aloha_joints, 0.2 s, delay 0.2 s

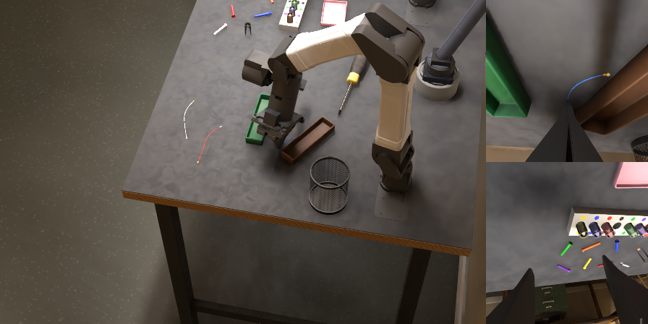R joints -13 -7 111 56 72 -28, 344 -332 124, 38 23 -89, -33 94 10, 75. L joints 16 3 126 50 114 87, 323 255 14, 13 39 -91, -95 31 0, 0. Camera 89 1379 1421, 17 -59 -79, -97 -23 -4
[0.278, 0.054, 2.198, 0.870, 1.989, 1.526, 0.00, -0.230, -0.129, 1.946, 0.979, 1.254, -0.484, 1.00]

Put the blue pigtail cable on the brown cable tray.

[0.278, 0.039, 2.181, 0.900, 1.990, 1.503, 0.00, -0.230, -0.129, 1.946, 0.979, 1.254, -0.484, 1.00]
